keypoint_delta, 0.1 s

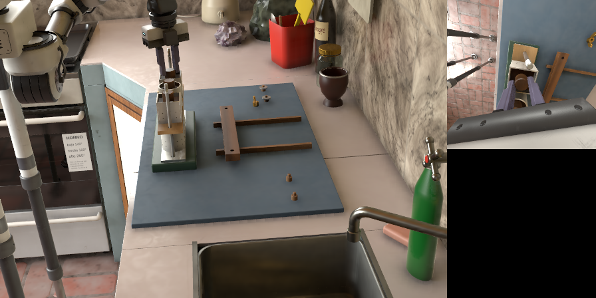R -174 573 1516, 1 100 0, 89 -1 45, 27. Base. Camera 767, -3 48 88, 100 6 0

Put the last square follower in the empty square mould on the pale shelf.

R500500500487501493514500507 B500500500
